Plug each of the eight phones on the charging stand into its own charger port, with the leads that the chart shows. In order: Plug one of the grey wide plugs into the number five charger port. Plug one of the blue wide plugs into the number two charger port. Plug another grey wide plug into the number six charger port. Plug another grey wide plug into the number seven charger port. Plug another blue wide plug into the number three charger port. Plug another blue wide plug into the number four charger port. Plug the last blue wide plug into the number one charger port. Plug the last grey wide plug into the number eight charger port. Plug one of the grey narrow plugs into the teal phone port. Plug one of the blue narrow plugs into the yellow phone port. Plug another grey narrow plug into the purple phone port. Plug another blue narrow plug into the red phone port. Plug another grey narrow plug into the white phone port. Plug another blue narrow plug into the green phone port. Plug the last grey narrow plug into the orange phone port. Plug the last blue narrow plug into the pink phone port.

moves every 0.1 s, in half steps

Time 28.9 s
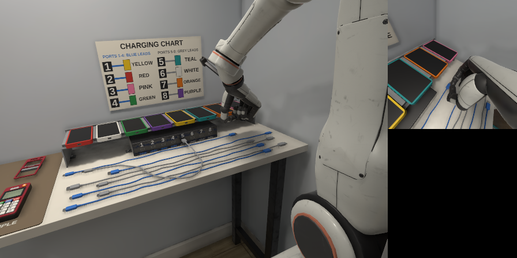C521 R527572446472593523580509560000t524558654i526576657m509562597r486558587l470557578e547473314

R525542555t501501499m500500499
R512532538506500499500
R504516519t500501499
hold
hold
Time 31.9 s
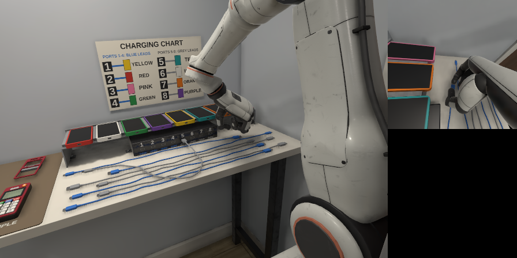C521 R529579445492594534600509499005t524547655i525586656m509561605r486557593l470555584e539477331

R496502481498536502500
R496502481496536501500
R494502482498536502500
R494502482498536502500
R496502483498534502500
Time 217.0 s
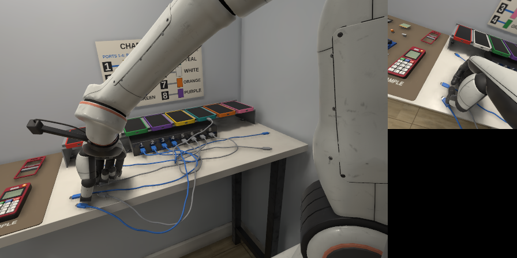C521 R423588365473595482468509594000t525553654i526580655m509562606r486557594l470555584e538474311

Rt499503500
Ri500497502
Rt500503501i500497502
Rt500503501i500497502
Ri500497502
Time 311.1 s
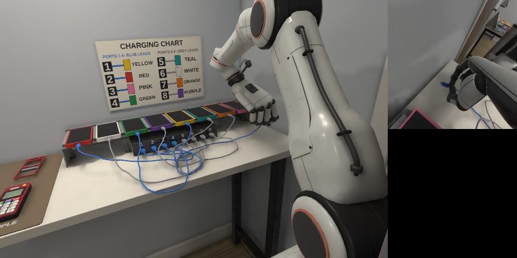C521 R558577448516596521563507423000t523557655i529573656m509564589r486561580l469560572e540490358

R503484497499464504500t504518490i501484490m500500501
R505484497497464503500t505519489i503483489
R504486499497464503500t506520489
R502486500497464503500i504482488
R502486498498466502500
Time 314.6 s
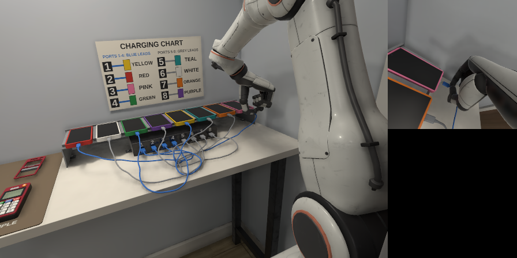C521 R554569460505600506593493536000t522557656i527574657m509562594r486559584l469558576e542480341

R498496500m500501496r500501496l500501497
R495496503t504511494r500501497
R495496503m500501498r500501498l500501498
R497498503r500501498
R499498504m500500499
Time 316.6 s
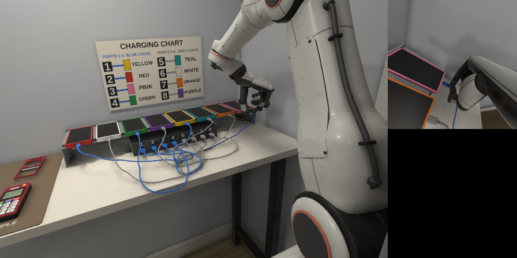C521 R553569462505600506593493536000t521557656i526574657m510564589r485561579l468559572e541481343

R498498502i502491494
R497496503i502490494m500500501
R497496505t504512494r500500501l501500501
Ri502489493m500499502
Rt504513493m500499502r500499502l501499502
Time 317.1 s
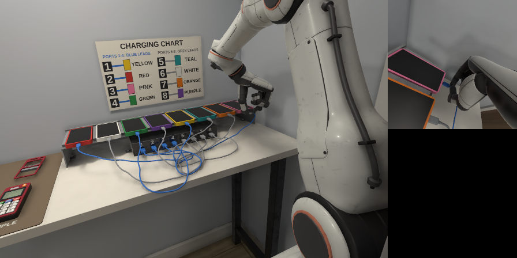C521 R553569462505600506593493536000t521557656i526574657m510564590r485561580l469559573e541481343

Ri503488493m500499503
Rt505514492i503487492r500499502l501499502
Rt504515492
R495496505499500504500m500500501
R494496507497500505500i501486491
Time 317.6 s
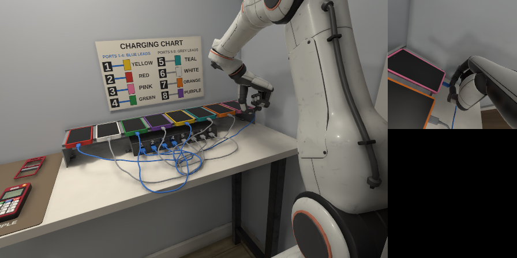C521 R553569462503600505594495535000t522558656i528574657m510563593r486560583l469558575e541481344

R494496507503498495500
R490498506507498485500t505516491i503485491
R490496506503500495500
R496498509496500507500t506517490i504484490m500500499r500500499l501500499
R498498508
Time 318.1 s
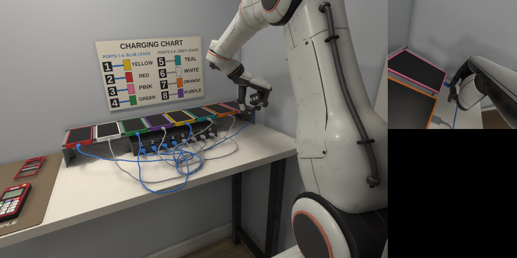C521 R552569463505600506593494535000t521558656i526574658m510563592r486560582l469558574e541482345

R496498507502498500500t506518489i504483489r500501498
R494496507503500497500
Rt506520489i504482488m500500499l500501499
hold
Rt506521488i504481487m500501498r500500499
hold
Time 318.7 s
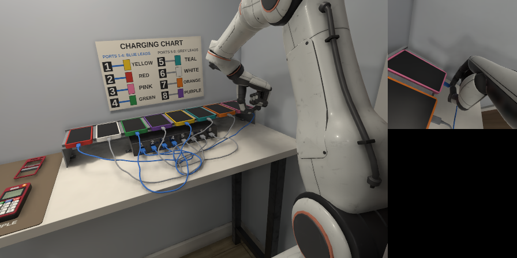C521 R552569463506600507593492535000t521558656i527574658m510564590r486561581l469559573e540482344

R499498504t505514491i503487491m499499503r500499502l501499502
R500498498t504501496i500500496m500495507r500498506l502496504
Rt503492499i499509499m499499513r500497511l501498506
R502496498t504499500i500502500m500500510l500499505
R503484495t502494501i499506501m500502506r500499506l500499503
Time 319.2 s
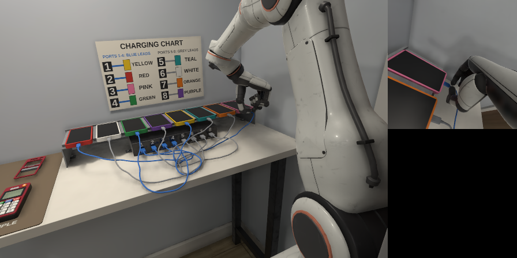C521 R552569463506600507593492536000t524554655i526579657m509561603r486557592l469556580e541482344

R507472489t501493500i499506500m500500503r500500503l500500502
R511458478t500493500i499506500m500500502l501500502
R519450463t499497500l501500503
R528448441503496505500
R536452424505494507500l500500502
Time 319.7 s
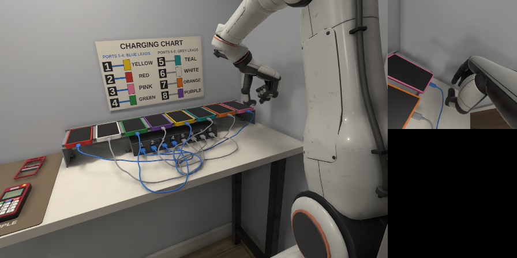C521 R556558455505600508593493537004t524548655i525585657m509561605r486557594l470555583e544477333

R540458415505492507500
R542462415504492509500
R539466417504494509500
R536470422504494509500
R530476437503494507500
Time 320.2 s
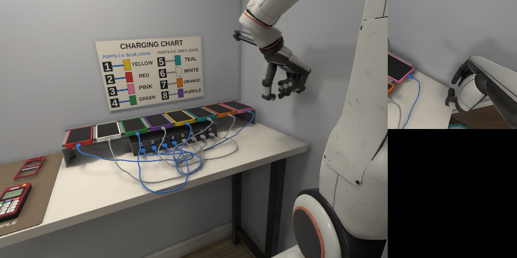C521 R566548431494599514590499544004t524548655i525585657m509561605r486557594l470555584e549473303

R522482456501496504500
R511490478
hold
hold
hold
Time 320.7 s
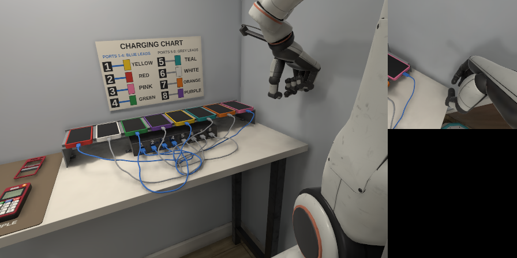C521 R568546427493599514589500545004t524548655i525585657m509561605r486557594l470555584e549474295

hold
hold
hold
R500500500
hold
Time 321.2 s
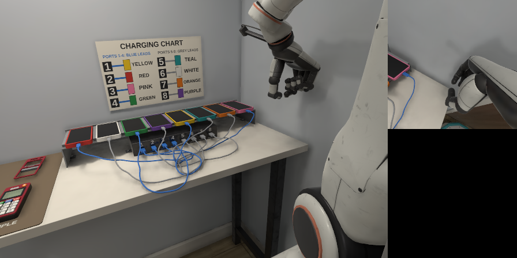C521 R568546427493599514589500545004t524548655i525585657m509561605r486557594l470555584e549474296

hold
hold
hold
hold
hold
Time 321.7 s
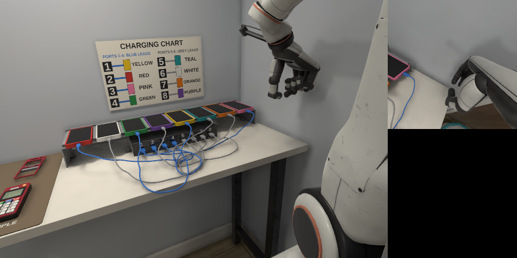C521 R568546427493599514589500545004t524548655i525585657m509561605r486557594l470555584e549474296

done
